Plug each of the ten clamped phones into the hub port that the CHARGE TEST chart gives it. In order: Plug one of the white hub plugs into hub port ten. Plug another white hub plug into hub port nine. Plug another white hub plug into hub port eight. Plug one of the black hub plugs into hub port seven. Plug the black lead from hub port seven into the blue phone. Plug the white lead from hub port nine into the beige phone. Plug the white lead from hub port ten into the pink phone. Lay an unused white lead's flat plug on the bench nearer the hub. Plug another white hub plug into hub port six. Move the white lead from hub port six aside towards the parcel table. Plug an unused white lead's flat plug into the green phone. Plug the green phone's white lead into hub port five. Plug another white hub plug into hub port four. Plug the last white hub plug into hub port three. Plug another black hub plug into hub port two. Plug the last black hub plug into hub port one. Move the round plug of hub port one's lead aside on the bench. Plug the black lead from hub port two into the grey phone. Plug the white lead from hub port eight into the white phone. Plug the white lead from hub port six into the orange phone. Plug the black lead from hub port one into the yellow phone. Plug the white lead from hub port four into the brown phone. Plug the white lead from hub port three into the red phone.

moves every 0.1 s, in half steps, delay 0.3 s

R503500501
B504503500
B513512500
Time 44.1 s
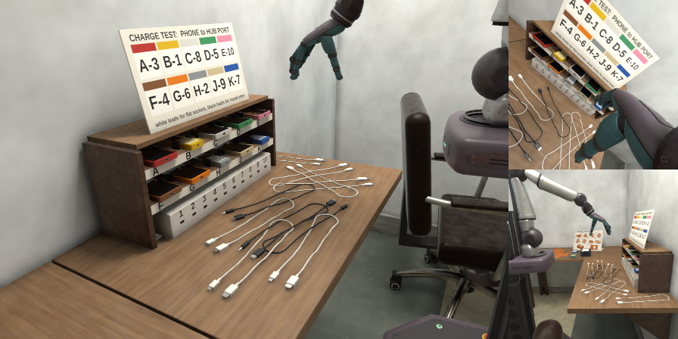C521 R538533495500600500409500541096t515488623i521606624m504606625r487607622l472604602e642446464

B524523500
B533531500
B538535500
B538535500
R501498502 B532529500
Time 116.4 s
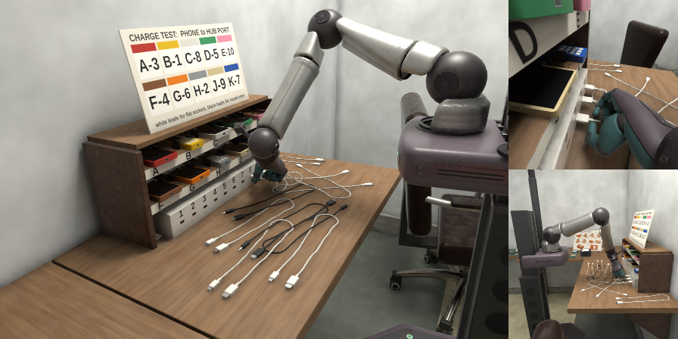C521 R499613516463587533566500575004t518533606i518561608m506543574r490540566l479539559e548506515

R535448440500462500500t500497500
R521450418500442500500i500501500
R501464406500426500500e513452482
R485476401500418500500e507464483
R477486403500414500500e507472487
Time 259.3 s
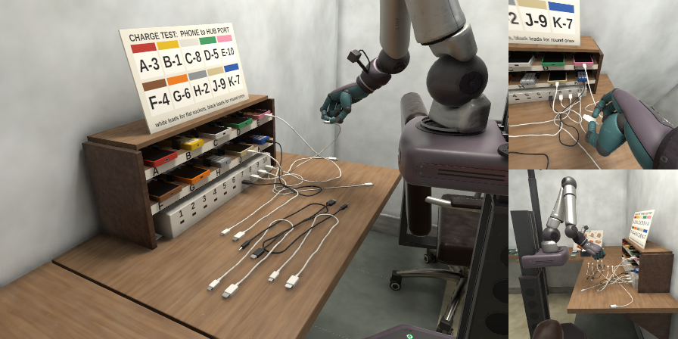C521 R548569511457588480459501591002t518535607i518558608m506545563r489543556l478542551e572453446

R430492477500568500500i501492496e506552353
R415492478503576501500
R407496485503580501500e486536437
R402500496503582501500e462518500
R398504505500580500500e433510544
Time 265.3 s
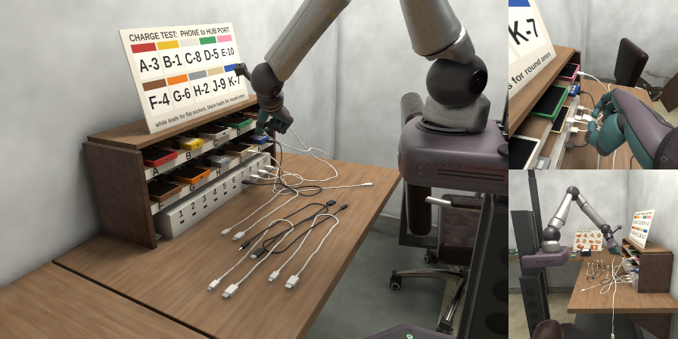C521 R504575504461587529560500580001t518535607i519558608m506545564r490542557l478542552e559463435

R492532452500448500500l501500500e503526435
R489534456500450500500m500500501e498542417
R491532462500454500500r500499501e496562397
R491530471499460498500t501505497i501495497e496594368
R492528477499464498500t501504498i501496498e500642338
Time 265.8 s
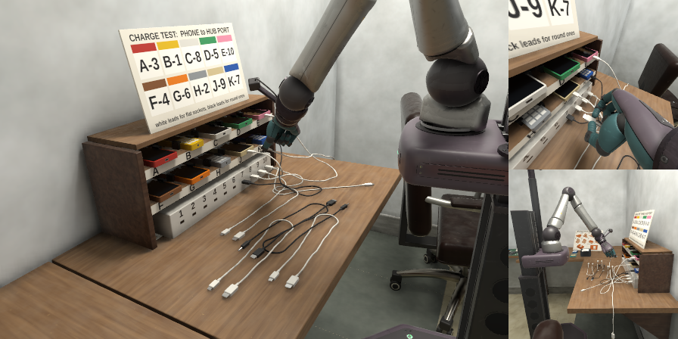C521 R504582491454588512525500597001t518535607i518558608m506545563r490543556l478542551e561466423

R488526477499464498500e505684333
R484528475500460500500t500504498e507698362
R478530473498456501500l500500501
R475536475499450503500
R471542477501448502500t501505498
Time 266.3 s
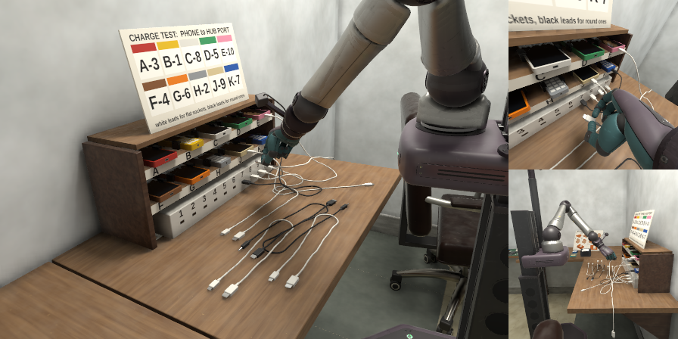C521 R501590483454589496492500600001t518535607i519558608m506545564r490542557l478542551e561497391

R470546478500448500500t501506497i501494497r500501499l500500499
R467548477500448500500t501507497m500500499
R464550476500448500500t501508496i501493496
R461550471500450500500i501492496
R455550463500454500500t501509495i501492495
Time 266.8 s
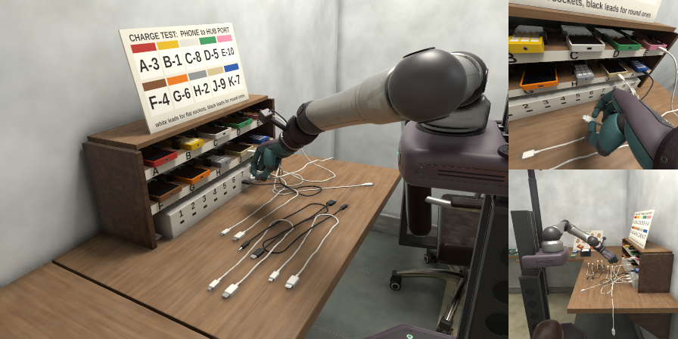C521 R495598478458589481459500591001t518535607i519558608m506545564r490543557l478542552e557530384

R448548455498466501500t501508496i502493496r500500499
R441546446t500507497i501494497e508532498
R441540441t500506497e517512489
R446532443t500504498i500496498
R462520459m500500501r500500501
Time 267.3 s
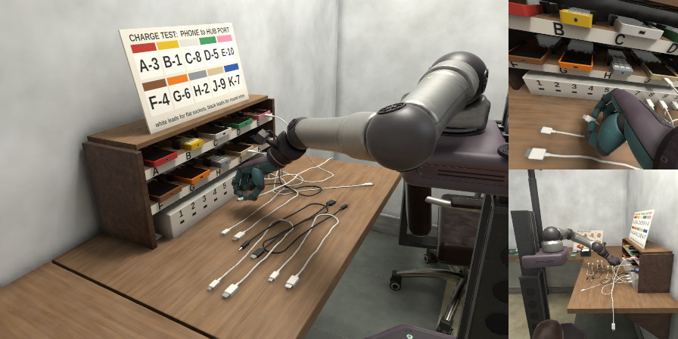C521 R485609469467589469431500572001t519535607i519558608m506545563r490543556l478542551e554544388

R480508479l501500501
hold
hold
hold
R488500477500498500500
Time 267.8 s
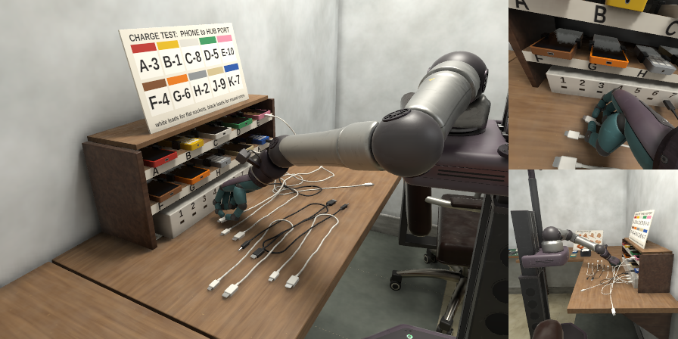C521 R476615460467589468430500572001t518535607i518558608m506545564r490543557l478542551e556544386

R473500455500496500500
R461502437500494500500
R460504435
R462510439501496502500t501505497i501495497
R469516451t500504498i501496498
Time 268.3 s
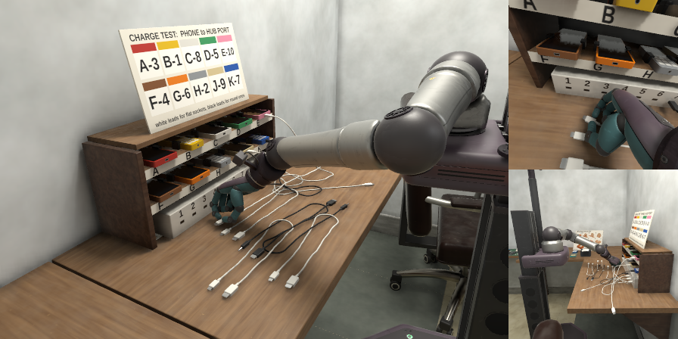C521 R473615456468589467429500571001t518535607i518558608m506545564r490543557l478542552e557541385

R482514471t500504499m500500499r500500499l500500499
R492506486500500500500t499501502i500498502m500499511r500497509l501497508e504504498
R501500497t499501502
Rt499502502
Rt500501500i500499500l500500502
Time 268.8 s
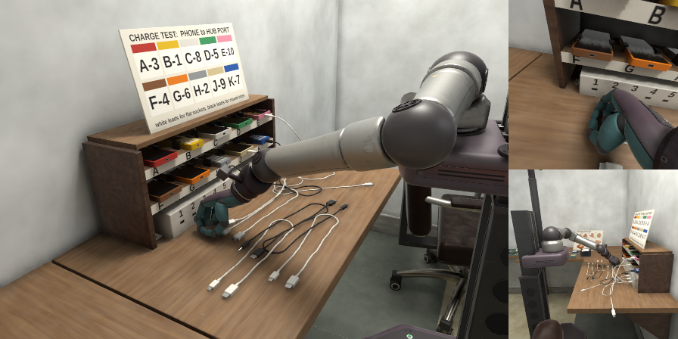C521 R465618444468589467428500569000t518540604i520553605m506545563r490543557l478542551e558540384

R507488501t500501499i500498499m500500501
R520458498t500499499i500501499m500500499
R538424498500504500500t500495500i499506500m500500499
R560394501502520499500t500488501i498513500m500501500
R575386507502534499500m500500501
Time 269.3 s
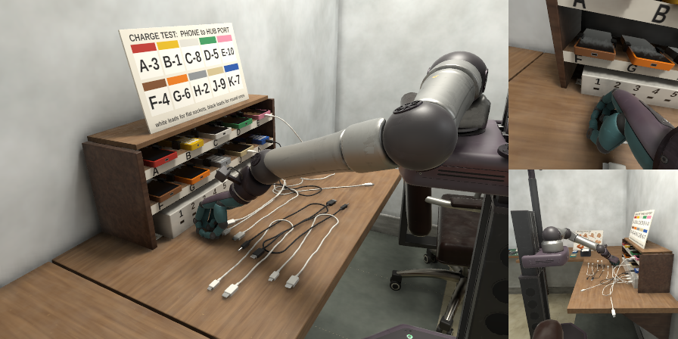C521 R466616444468589467428500569000t517540606i519553608m506543574r490540566l479539559e559539383

R578400510503540496500t500492501e565338494
R576418513502542495500t500497499
R570434516502540495500e544322547
R560446518503536496500e533346557
R547458515502528499500e538418527
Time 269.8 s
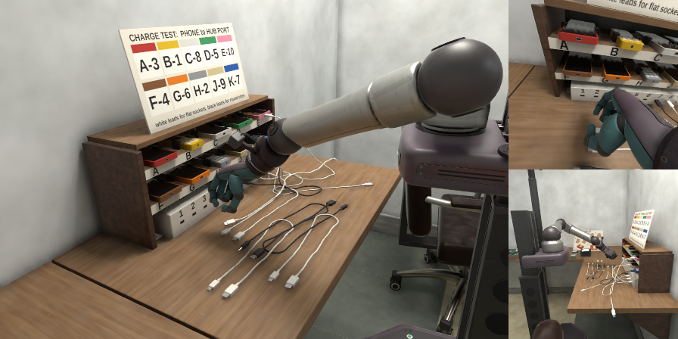C521 R479596445464590475442500582011t517528607i517565608m506544575r490540566l479539559e571509380

R539466513502524499500e549494485
R540470515501524497500
R544470517503526496500
R558466532503538496500
R579458548502552495500
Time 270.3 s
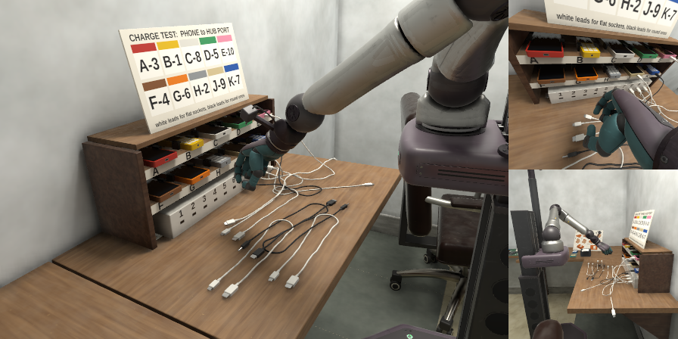C521 R490586448461591484464500593012t517528606i517566608m506544575r490540566l479539559e581493383

R592456568502566495500
R594460581501572493500
R590472590499576494500e479568486
R584482595498576492500
R580488600498576492500
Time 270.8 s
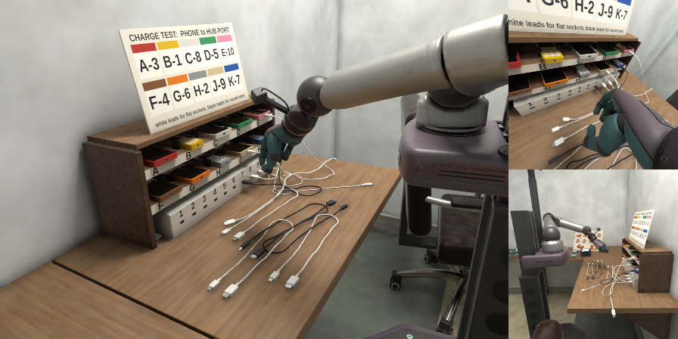C521 R505577458461592499498500600012t517528606i517566608m506544575r490540566l479539559e592512373

R574494603495576491500
R571498605495576491500
R569500606494576494500e373518551
R569500606494576494500e365518569
R567500607493576495500e360514586
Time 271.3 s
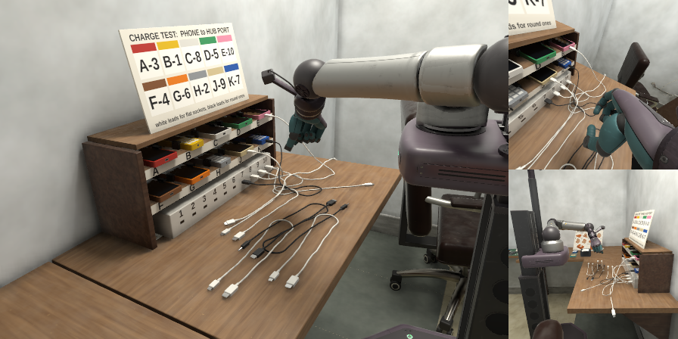C521 R524574480472594518553500585012t517528606i517566608m506544575r490540566l479539559e575519376

R567502607493576495500
R568504609494574497500
R569504610494574497500
R570506612493572499500
R569506615493572499500e396504677
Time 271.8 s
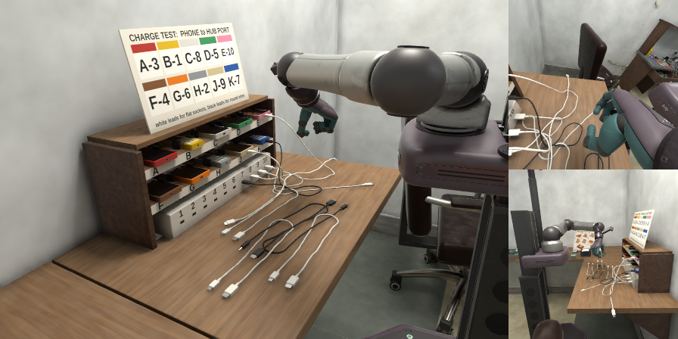C521 R539574503489596525591500541012t517528606i517566608m506544575r490540566l479539559e545521396

R571508618493570499500e413508691
R571512621494568501500e432514697
R572516623495564503500e455510705
R569526626495560503500e476514707
R564536629495556503500e499518710
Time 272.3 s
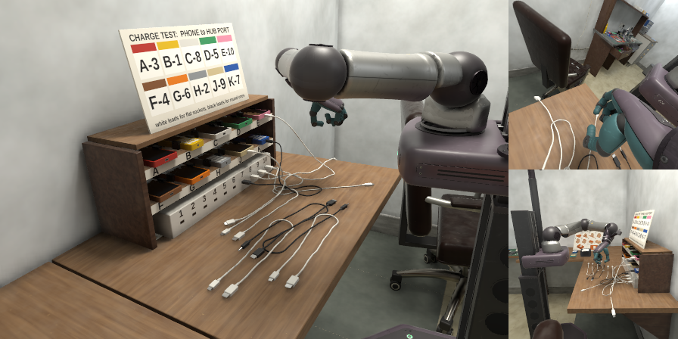C521 R554576528503598522599500487012t517528606i517566608m506544575r490540566l479539559e523522434

R547560624496544502500e513536682
R527584613499528503500e522548650
R506608590e523560608
R493624566501504502500e521566573
R491620542e517562548
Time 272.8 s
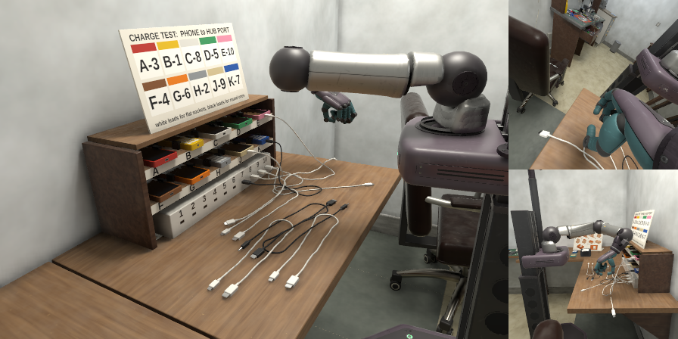C521 R567584556510598515585499448012t517528606i517566608m506544575r490540566l479539559e522528477

R493604524e514558529
R498570513
R498536505
R500512500
hold
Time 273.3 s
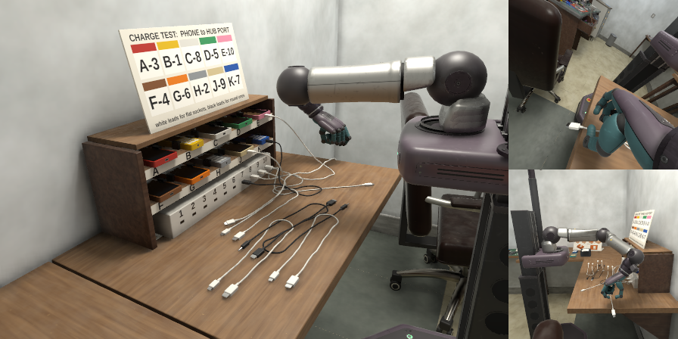C521 R566609568510598514583499444012t517528606i517566608m506544575r490540566l479539559e526541488

hold
R502498499
hold
R502498499
R501498497
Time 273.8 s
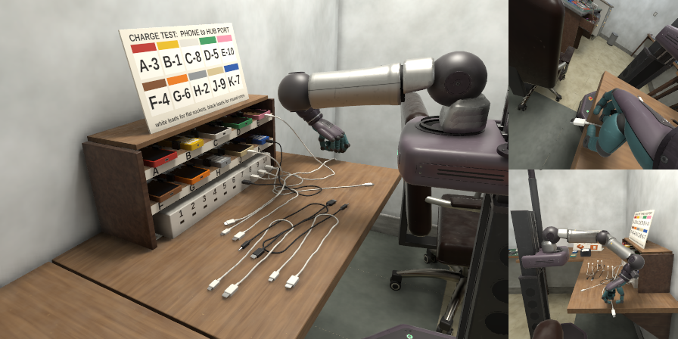C521 R566612568510598515583500445012t517528606i517566608m506544575r490540566l479539559e526542488

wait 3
R513508511500498516500
R525518521500494530500
R531528524500492541500
R528534519501490543500
R514530508500492541500
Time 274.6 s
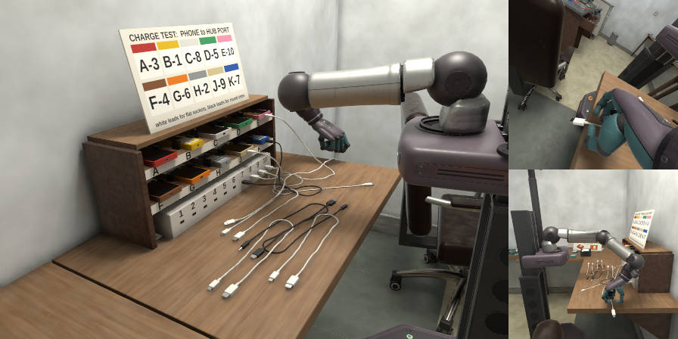C521 R566613569505599515584504445012t517528606i517566608m506544575r490540566l479539559e526539491

R502526499500494534500
R493520492501496522500e503490510
R492516490500498512500
R494510494
R495506496
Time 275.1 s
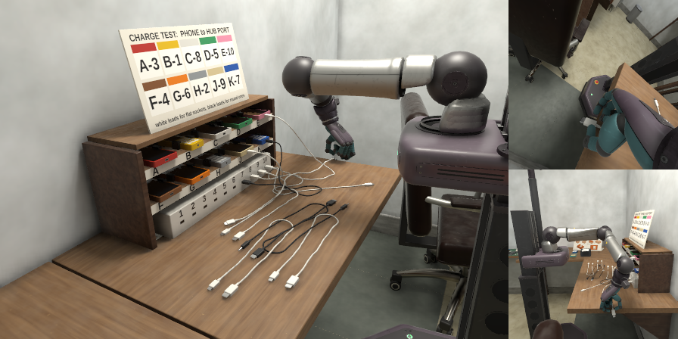C521 R569619572475596514582528450012t517528606i517566608m506544575r490540566l479539559e529532497

hold
hold
Rt500505500i501495500
hold
Ri501495500
Ri500495500
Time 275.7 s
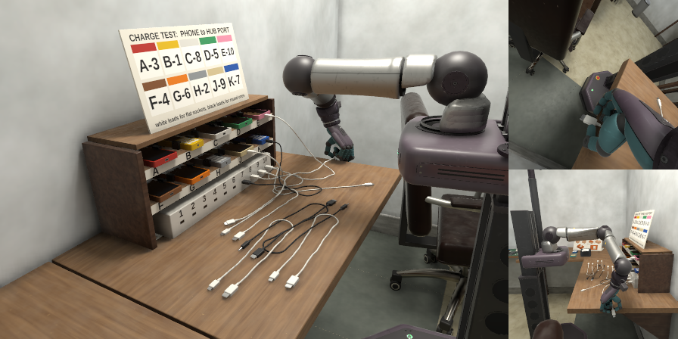C521 R568621571473595513582530451011t517529606i517565608m506543575r490540566l479539559e529533497

Rt500501500i500495500
Rt500497500i500497500
Rt501502498i501497497m500500499
Rt501507496i501494495m500500497r500500497l500500498
Rt501510495i502491494l501500497
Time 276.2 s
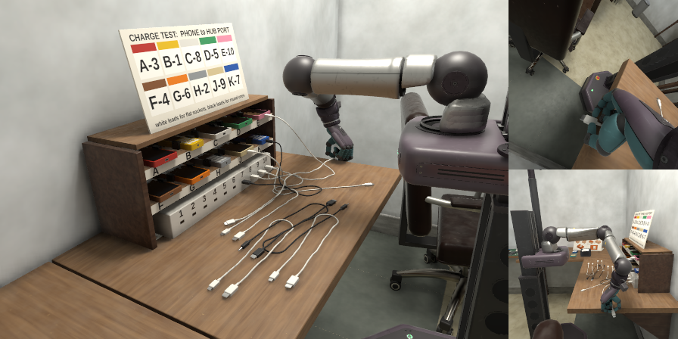C521 R568621571473595513582530451005t517531606i518558609m506543575r490540566l479539559e529533497

Rm500500497r500500497
Rt500510495i502488494m500500497r500500497l501501497
Rm500500497r500500497
Rt501510495m501500497l500500498
Rm501500497r500501497l500500498
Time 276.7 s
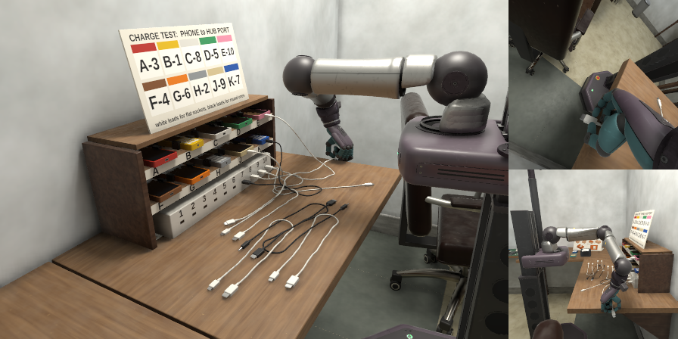C521 R568621571472595513582530451004t518533606i518559608m506544571r490540562l479539556e529533497

R499500498
R502490499503504496500m500500497r500501497l500501498
R504478500506506490500
R506468494509510479500t501509495i502490495m500500497r500501498l500501498
R507464487511514471500t500505497i501493497m500500497
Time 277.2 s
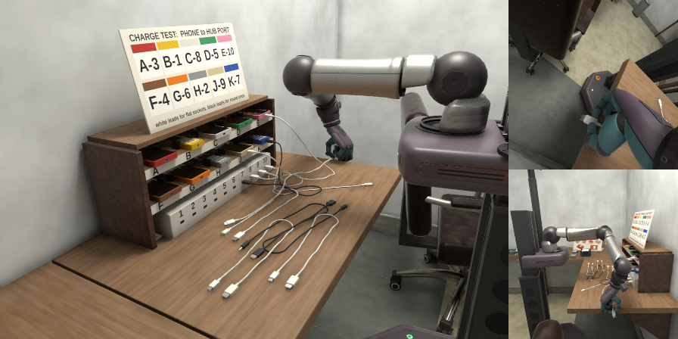C521 R568620571473595514581530450004t518532607i518559608m507544567r490541558l479540553e529533497

R504472473512518464500t500504497i501494497l500501499
R501478461513520461500m500501498r499501499
R501490452514520458500t500505497
R501498447514520458500t500504497r499502499l500501500e482562425
R502510449513518461500
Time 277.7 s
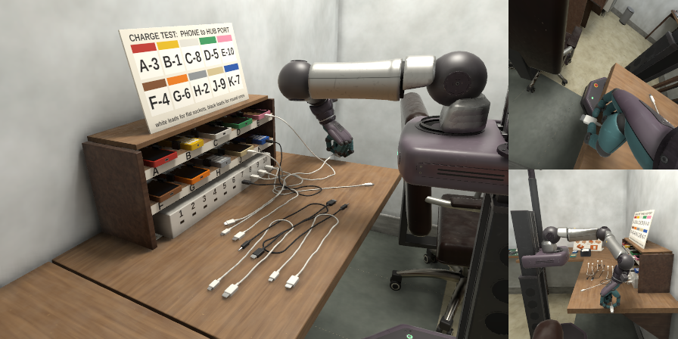C521 R570614567499597524581515443004t518532607i518559608m506544563r490542556l478541551e525537487

R501518456513516466500r500501500
R502520470508512477500
R500518479
hold
R502506495
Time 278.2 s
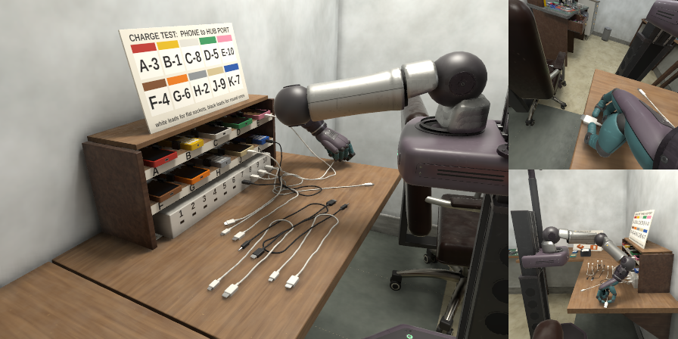C521 R571617558526591531575501434004t518532607i518559608m506545563r490543556l478542551e522549474

hold
R502502499t500505497
Rt500506496i501493497
Rt500507496
R502506499t500506496
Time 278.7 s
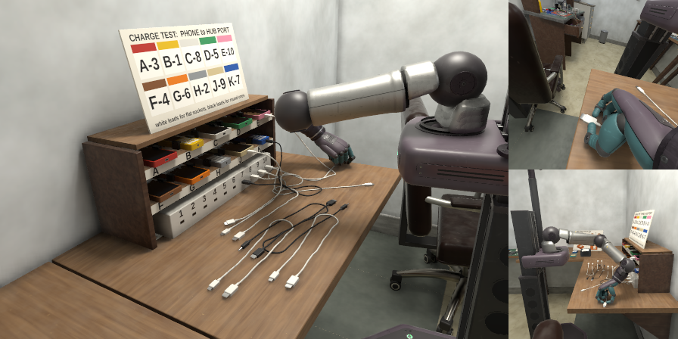C521 R571617557527591531575500433004t518532607i518559608m506545563r490543556l478542551e523550473

R502510499i501494497
R502512499t499505497i501495498
R502514499t499504497
Rt499503498i501496499m500500501
Rr500499501l501499501
Rt498502498i500496499m500500502r500499502
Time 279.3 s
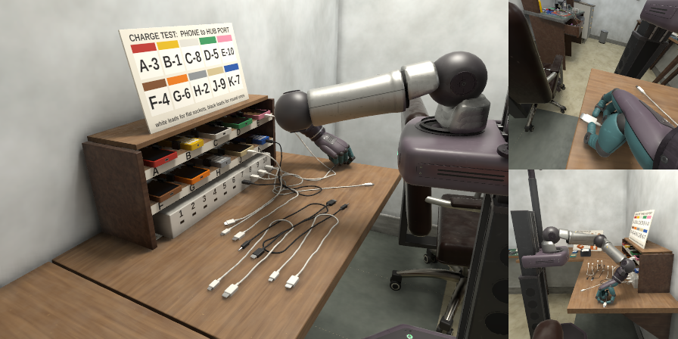C521 R570618557527591531575500433004t519532606i518559608m506545563r490543556l478542551e523550473

Rt498502499m500499502l501499502
Rm500499503r500500502
Rt498501499
Rm500500502r500499501l500499501
Rt498502499i501495498r500499501l500499501
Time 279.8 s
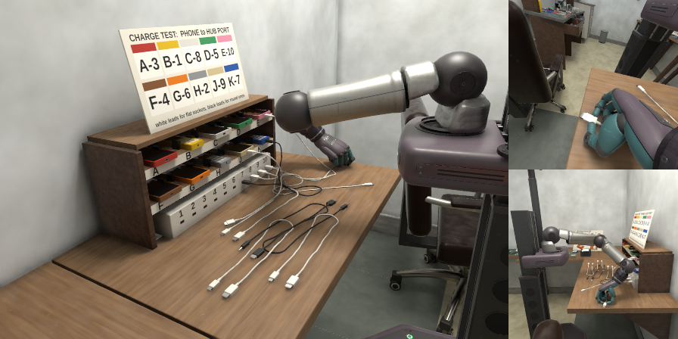C521 R570619557527591531575500433004t519533606i518559608m506544566r490542559l478541553e523551473

Rt498506497i501492496
Rt499510495i502489494m500500499r500501499l501501499
Ri502488494m500501498r500501498
Rm500500497l500501498
Rm500500497r500501498
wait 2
R511468494
R518432488500498500500e491470480
R525390479500484500500t499508496i502489494m500501499r500500499l500501499e485454451
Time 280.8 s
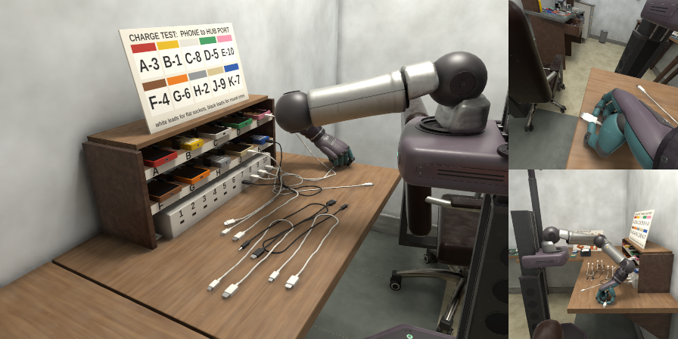C521 R570619557527591531575500433004t519533606i518559608m507544563r490543557l478541552e523551473

R528374469502470499500t499505498i502492496
R527370453502458499500t500506497i502491495
R526376440501450497500t500507496i502490494
R518394420503446496500t501508496i502489494e505446351
R505416401503442496500t501509495i502488493
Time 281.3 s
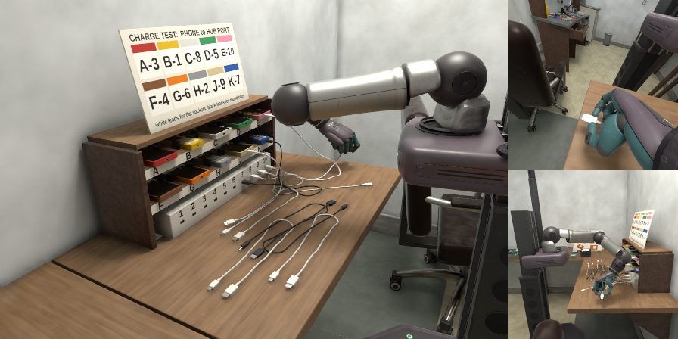C521 R574600553523591534582501442004t517533606i518559609m506545562r490543556l478542551e520540461

R480444388504438498500t501510495e547472301
R460466385504436498500e571480297
R441484388504436498500e595488298
R430494392504436500500e616490316
R424502398503434501500e630494333
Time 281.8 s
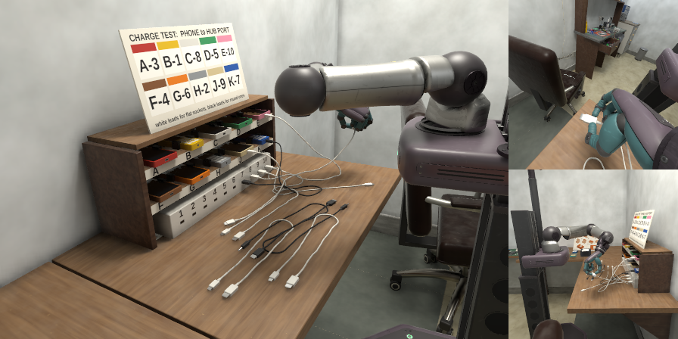C521 R574581533507590542598500483004t517533606i518559609m506545562r490543556l478542551e526530423

R420508400503434501500e642498352
R418512404503434501500e646500375
R413516406503434501500e644502396
R408518411501436502500t501509495e629502423
R404524416501438502500t500505497i502492495
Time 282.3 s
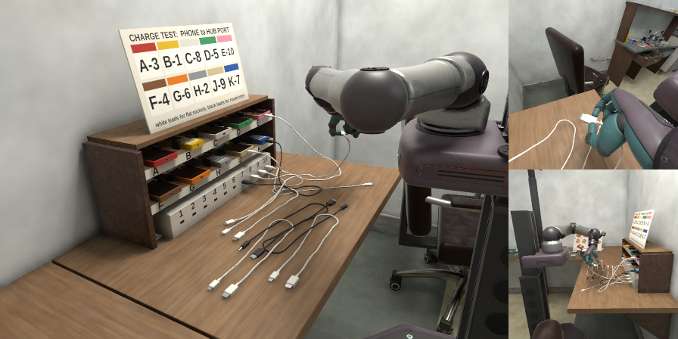C521 R557580510485589543595500532004t517533606i518559609m506545562r490543556l478542551e554529387

R397532424501440502500t500503498i501493496
R391542434501444502500
R386554453501448502500t500504498i501493496
R381564474500454504500t500505497i502492495e479518507
R380574497499470503500t500506497i502491495
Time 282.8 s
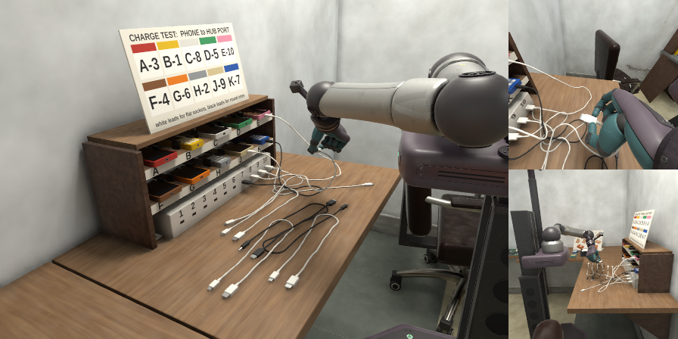C521 R534585491466588533569499572004t517533606i518559609m506545562r490543556l478542551e577530374

R381578515499484503500t500508496i502490494
R385578531t501509495i502489493
R391574542t501510495i502488493e412564555
R407562546
R426548545
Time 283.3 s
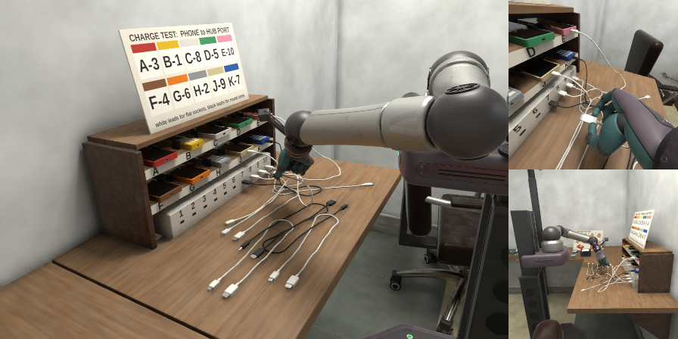C521 R505602487458588523548500588004t517533606i518559609m506545562r490543556l478542551e565537380

R451526536
R473510522
R488500511t501508496i502489494
R495498507t501505497i502492496
Rt500503498i501493497
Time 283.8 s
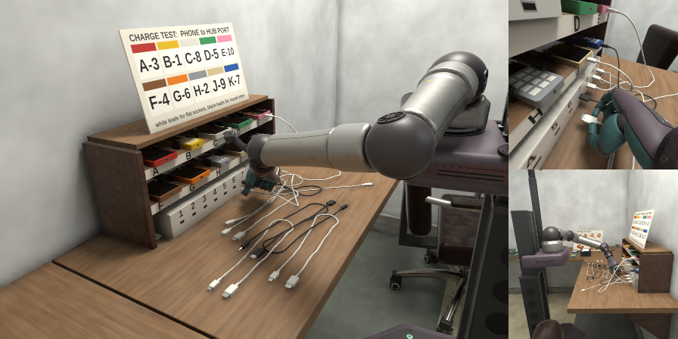C521 R490612495458588523548500588004t517533606i518559609m506545562r490543556l478542551e552546390

Ri501493496
hold
hold
hold
hold
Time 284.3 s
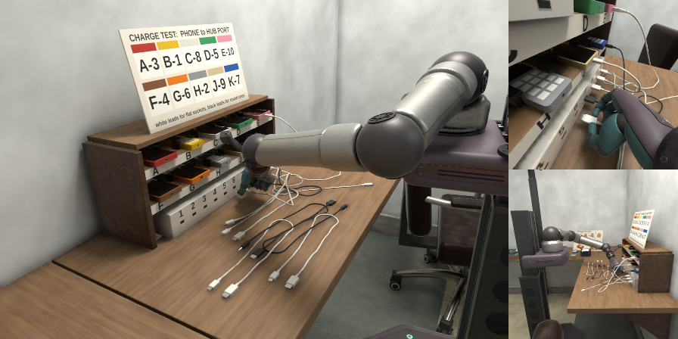C521 R488612496457587523548500588004t517533606i518559609m506545562r490543556l478542551e551546390

hold
hold
hold
hold
hold
